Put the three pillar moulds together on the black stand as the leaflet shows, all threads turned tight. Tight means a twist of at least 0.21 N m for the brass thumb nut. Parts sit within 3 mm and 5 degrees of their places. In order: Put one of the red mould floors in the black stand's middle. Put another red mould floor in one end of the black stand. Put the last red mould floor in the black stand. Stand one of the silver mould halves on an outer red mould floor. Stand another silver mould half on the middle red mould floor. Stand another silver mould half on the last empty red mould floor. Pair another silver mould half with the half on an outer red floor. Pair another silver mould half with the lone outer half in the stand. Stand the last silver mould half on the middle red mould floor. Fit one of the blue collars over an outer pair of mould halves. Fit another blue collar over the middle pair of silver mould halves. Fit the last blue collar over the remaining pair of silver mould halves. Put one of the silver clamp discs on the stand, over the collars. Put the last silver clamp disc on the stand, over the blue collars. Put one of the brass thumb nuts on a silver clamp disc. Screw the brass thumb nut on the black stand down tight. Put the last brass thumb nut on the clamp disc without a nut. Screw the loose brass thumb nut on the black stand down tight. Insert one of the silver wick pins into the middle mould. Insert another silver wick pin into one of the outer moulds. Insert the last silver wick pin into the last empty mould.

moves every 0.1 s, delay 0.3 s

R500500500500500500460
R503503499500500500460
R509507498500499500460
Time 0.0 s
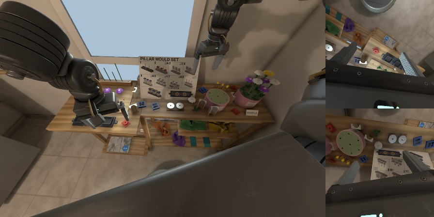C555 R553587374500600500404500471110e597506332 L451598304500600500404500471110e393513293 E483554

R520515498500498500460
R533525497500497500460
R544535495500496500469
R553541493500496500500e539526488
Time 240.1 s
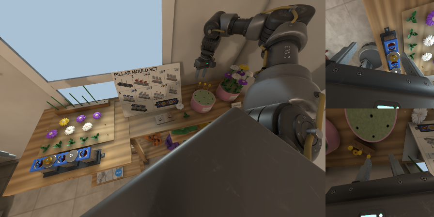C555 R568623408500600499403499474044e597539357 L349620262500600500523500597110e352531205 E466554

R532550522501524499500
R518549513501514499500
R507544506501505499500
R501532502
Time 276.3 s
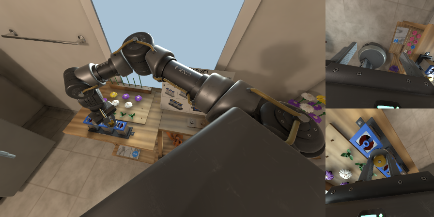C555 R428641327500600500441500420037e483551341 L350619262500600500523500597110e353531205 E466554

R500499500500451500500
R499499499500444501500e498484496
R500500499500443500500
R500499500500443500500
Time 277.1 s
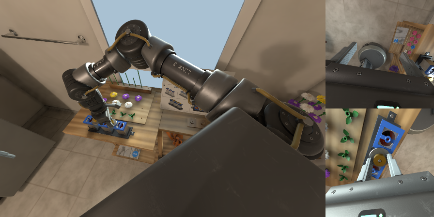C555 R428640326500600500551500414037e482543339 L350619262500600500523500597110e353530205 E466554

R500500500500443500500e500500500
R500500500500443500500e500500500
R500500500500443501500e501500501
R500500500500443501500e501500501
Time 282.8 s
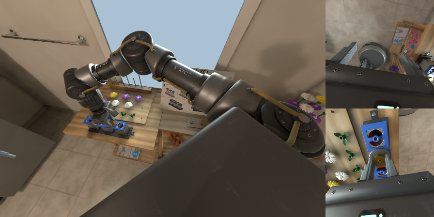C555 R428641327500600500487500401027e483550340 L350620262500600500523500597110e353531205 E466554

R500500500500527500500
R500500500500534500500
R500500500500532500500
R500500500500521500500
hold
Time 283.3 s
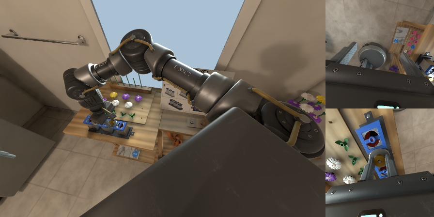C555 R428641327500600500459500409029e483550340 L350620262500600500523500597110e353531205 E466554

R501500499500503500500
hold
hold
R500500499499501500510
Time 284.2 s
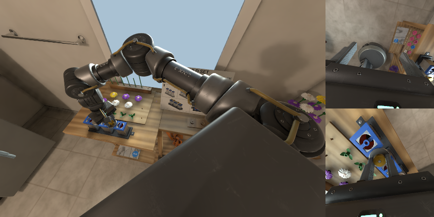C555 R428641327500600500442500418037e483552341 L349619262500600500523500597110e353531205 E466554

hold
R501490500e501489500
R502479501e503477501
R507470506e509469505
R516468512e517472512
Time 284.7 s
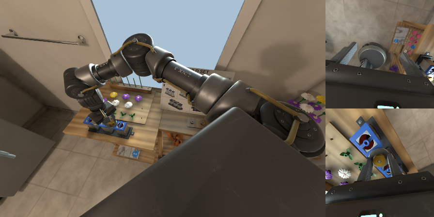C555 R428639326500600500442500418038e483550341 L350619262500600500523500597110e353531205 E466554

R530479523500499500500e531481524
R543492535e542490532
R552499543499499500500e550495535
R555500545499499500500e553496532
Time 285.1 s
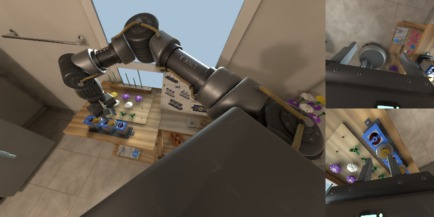C555 R435628333500600500443500418038e491539347 L350620263500600500523500597110e353531205 E466554

R555500544500499500500e555498528
R553500542500499500500e555498523
R545500536500499500500e544497515
R535500528500499499500
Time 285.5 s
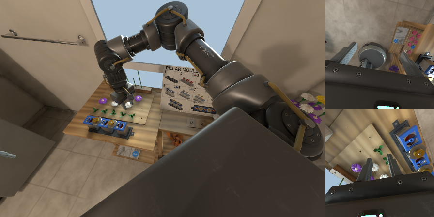C555 R455628349500600500444499417038e508537357 L349620262500600500523500597110e353531204 E466554

R521500517
R508500507
R502500502
hold
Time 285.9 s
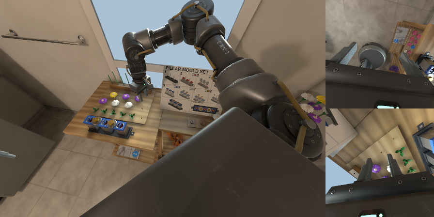C555 R473628364500600499445499417038e530536366 L349619262500600500523500597110e352531205 E466554

hold
hold
hold
B500500494
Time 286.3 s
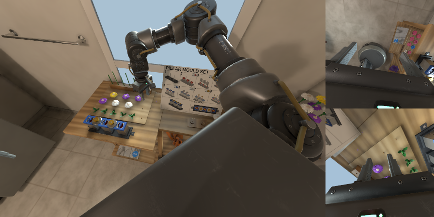C555 R474628365500600500445500417038e531536366 L350620262500600500523500597110e353531205 E466554

B500500483
B500500469
R502500501 L502499502 B500500458
L502499503 B500500448
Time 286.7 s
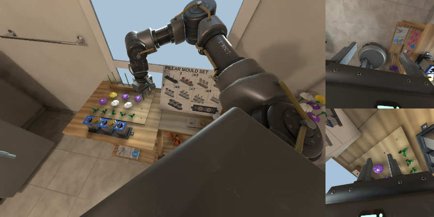C555 R474628365500600500445500417038e531536366 L350620262500600500523500597110e353531205 E466554

R503500501 B500500440
L501500501 B500500434
B500500428
L501499500 B500500425
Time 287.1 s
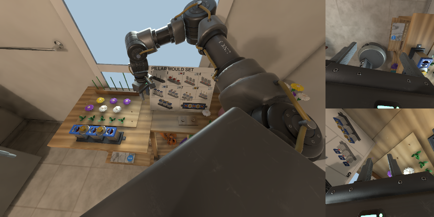C555 R474628364500600500445500417038e531536366 L350620263500600500523500597110e353531205 E466554

R501500500 B500500424
B500500424
B500500428
B500500434
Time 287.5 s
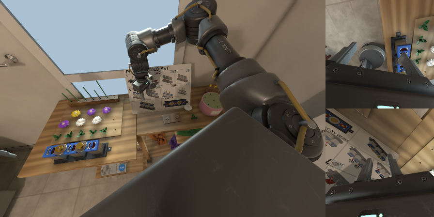C555 R474628364500600500445500417038e531536366 L350620263500600500523500597110e353531205 E466554

B500500441
B500500450
R499500499 B500500460
L499500498 B500500470
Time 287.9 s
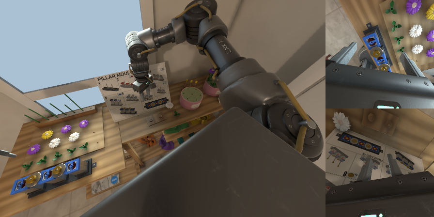C555 R474628364500600499445500417038e531536366 L350619263500600500523500597110e353531205 E466554

B500500482
R499499499
R498499499 L499500498
hold
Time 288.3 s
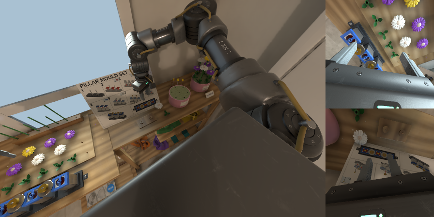C555 R474628364500600499445500417038e530536366 L349619263500600500523500597110e353531204 E466554

hold
hold
hold
R506500506500500500491
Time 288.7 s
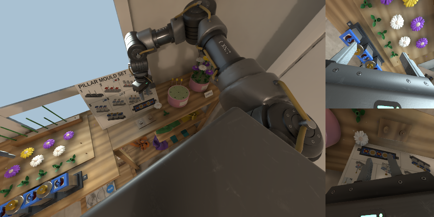C555 R474628364500600500445500417038e531536366 L350620262500600500523500597110e353531205 E466554

R514500512
R526500523
R538500534
R547500543501500501500e542498504
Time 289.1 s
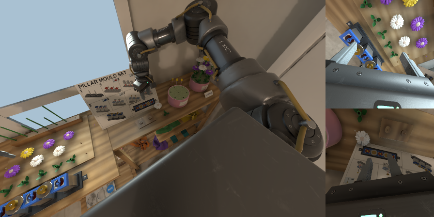C555 R477628367500600500445500417032e533536367 L350620262500600500523500597110e353531205 E466554

R551500546
R550499546
R550500546
R550500546501499500500e528500498
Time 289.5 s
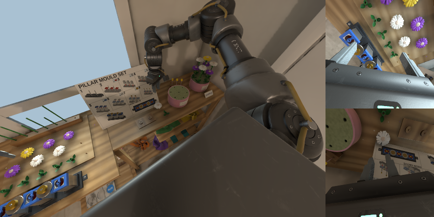C555 R492628382500600500445500417029e546536368 L349619262500600500523500597110e353531205 E466554

R551500547e522500498
R551500547501500500500e517502498
R549501544501500500500e508505500
R540506537e503510501
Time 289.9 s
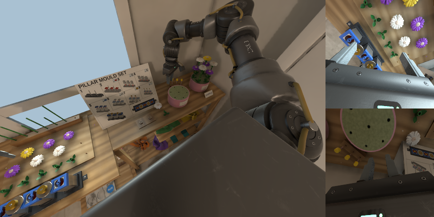C555 R517628405499600501446500416029e563537368 L350620262500600500523500597110e353531205 E466554

R529512528e498518503
R516515517e496517503
R506514507
R501509502501500500500
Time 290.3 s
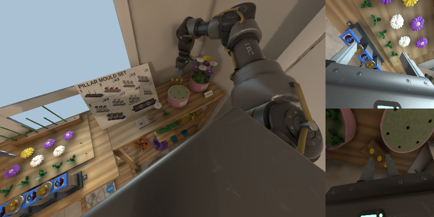C555 R533630420498600501446500416029e565540368 L349619262500600500523500597110e352531205 E466554

hold
hold
hold
R500503499
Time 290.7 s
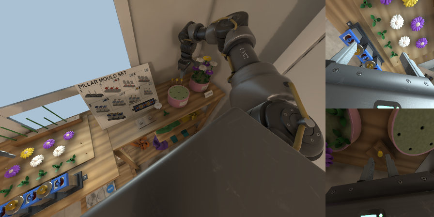C555 R537635423498600502446501416029e564545369 L349620262500600500523500597110e353531205 E466554

R500508499
R500514499
R500517500e501515502
R500514500
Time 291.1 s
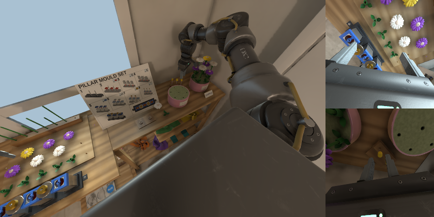C555 R537636423499600502446501416029e564546369 L349620262500600500523500597110e353531205 E466554

R500509500
R499504500
R500502500
hold
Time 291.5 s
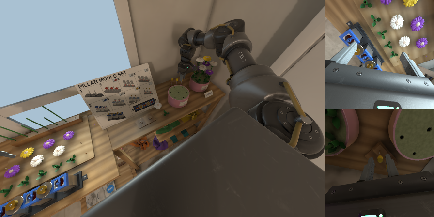C555 R537642423499600502446501416029e564550369 L349619262500600500523500597110e353531205 E466554

hold
R500500500500500500471
hold
hold
hold
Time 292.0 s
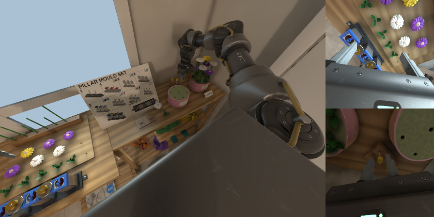C555 R537643423498600502446501416028e563551370 L349619262500600500523500597110e353531205 E466554

hold
hold
R500491499
R500479499
R500463500
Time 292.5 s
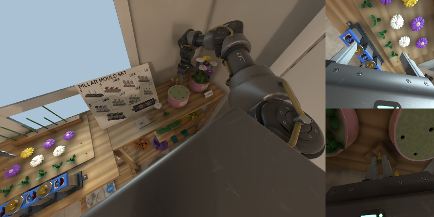C555 R537643423498600502446501416012e563551370 L349619262500600500523500597110e353531205 E466554

R499451499
R494446494
R488446488e501463493
R475448478e498459491
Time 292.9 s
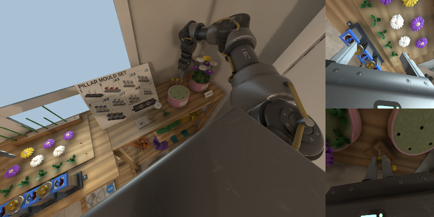C555 R536628423498600502446501416012e565543369 L349619262500600500523500597110e353531205 E466554

R463453467e494460490
R454468460e489466491
R450484455499499499500e484477494
R447495454e480488498
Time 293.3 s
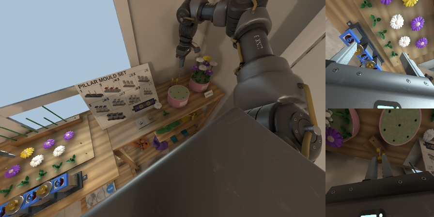C555 R526606414498600503446501416012e565526365 L349619262500600500523500597110e352531205 E466554

R446499454499499500500e474489498
R447501454e469488496
R446501453499499501500e464491496
R446501453498499500500e461495496
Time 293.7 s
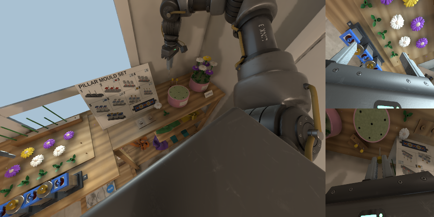C555 R507602397500600502446502416012e560520363 L349620262500600500523500597110e353531205 E466554

R446500453e457497495
R448501455499499500500e456499493
R450501457e456499491
R459501464e463500490
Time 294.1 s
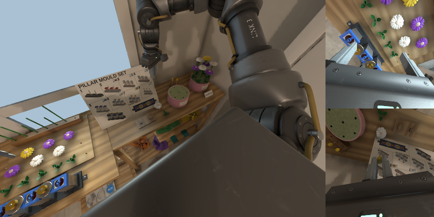C555 R482601374500600501447501415012e540515361 L349619262500600500523500597110e353531205 E466554

R470500472
R483499484
R493499494
hold
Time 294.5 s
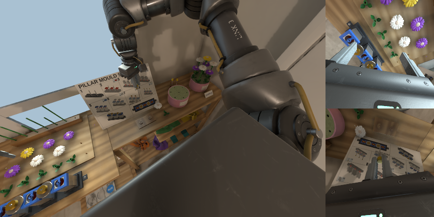C555 R464601358500600501448501415012e523515357 L350619262500600500523500597110e353531205 E466554

R500501500
hold
hold
hold
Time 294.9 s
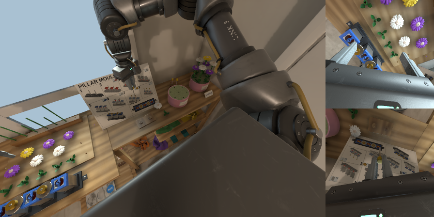C555 R461601356500600500448500415012e521515356 L349619262500600500523500597110e353530205 E466554

B500500506
B500500516
B500500528
L499500498 B500500538
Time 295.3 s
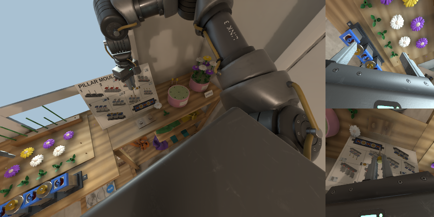C555 R461602356500600500448500414012e521515356 L349619262500600500523500597110e353530205 E466554

R498499498 L498501497 B500500548
R498499498500499500500 B500500557
L500500498 B500500564
B500500569
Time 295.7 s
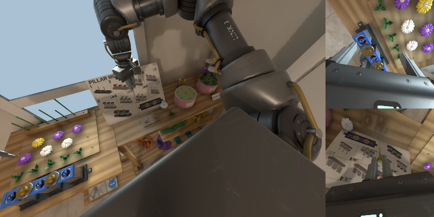C555 R461602356500600500448500414012e523515355 L349619262500600500523500597110e352530207 E466554

B500500573
B500500577
B500500577
B500500577
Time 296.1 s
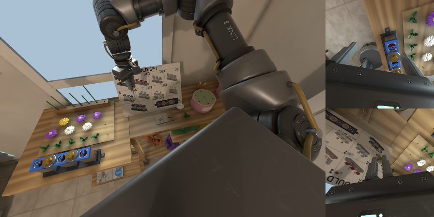C555 R461601356500600500449500414012e521515356 L349619262500600500523500597110e353531204 E466554

R500500500 B500500575
B500500570
B500500565
B500500559
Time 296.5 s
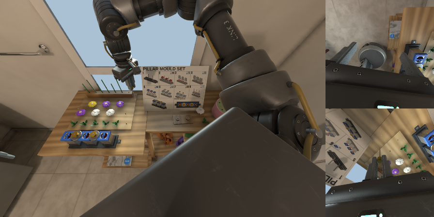C555 R461601356500600500449500414012e525515355 L349619262500600500523500597110e352531209 E466554

B500500550
R502500500 B500500540
L501499501 B500500530
L501499502 B500500519
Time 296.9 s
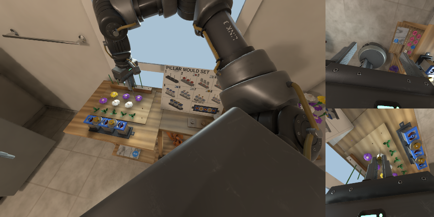C555 R461601356500600500449500414012e523515356 L349619262500600500523500597110e353531207 E466554

R502500502 B500500508
L501500502
hold
hold
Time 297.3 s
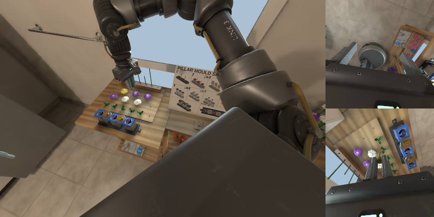C555 R461601356500600500449500414012e521515356 L349619262500600500523500597110e353531205 E466554

hold
R500499499
hold
hold
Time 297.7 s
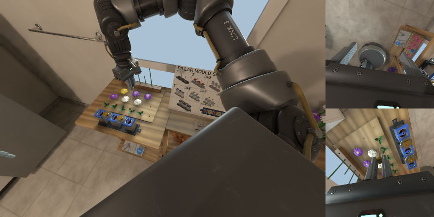C555 R461602356500600500449500414012e521515356 L349619262500600500523500597110e353531205 E466554

hold
R494500496
R484500491
R470500484
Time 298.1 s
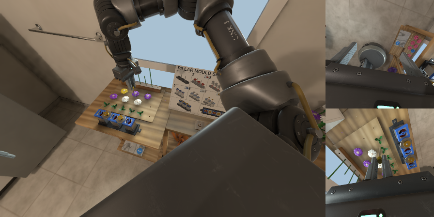C555 R461601356500600500449500414012e521515356 L349619262500600500523500597110e353531205 E466554

R457502477500501500500
R449509472
R447518471500501500500e448514472
R455528475
